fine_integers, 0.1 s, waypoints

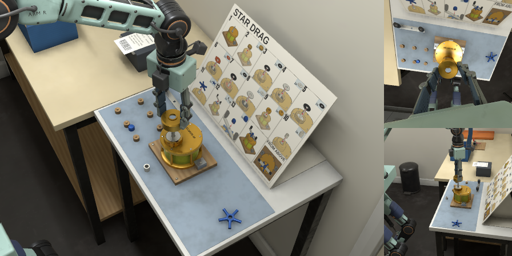R 553 -3 967, 0 0 -100, 33 -95 0, 56. Base. Camera 116 -679 1857, 38 52 -76, 81 -58 1
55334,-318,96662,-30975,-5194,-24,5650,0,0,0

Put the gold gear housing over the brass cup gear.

55198,-329,96413,-30948,-5299,-29,4997,7,20,-4
